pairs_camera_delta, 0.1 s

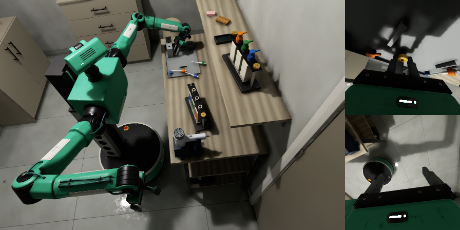R -127 329 908, 10 56 82, -11 83 -55, 110. L 28 -518 1824, -36 73 58, 53 67 -53, 29. Base. Camera 1250, -10 -56 -82

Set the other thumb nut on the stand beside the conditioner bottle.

R: position x=+0 y=+0 z=+0 rotation rx=+0.0 ry=+0.0 rz=+0.0 | L: position x=+12 y=+0 z=-27 rotation rx=+1.4 ry=-2.1 rz=-4.2 grip=-10 | base forward=+0 left=+0 turn_left=+0.0
